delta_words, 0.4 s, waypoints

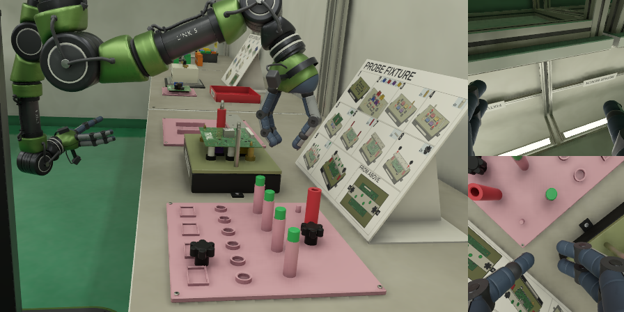R 108 201 819, -1 100 1, -89 -1 46, 25, tips 0 -22 146, 12 20 147, -12 20 147. L -392 353 1439, 86 -31 41, -47 -14 87, 126, tips 0 75 145, 12 -74 147, -12 -74 147. Base. Camera 325, 2 28 96, 100 -6 0

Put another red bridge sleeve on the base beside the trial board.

R right 44 down 24 near 114 cw 4 open 1t500499500i500501500m500500500 L right 0 tipaway 0t500500500i500500500m500500500 B500500500
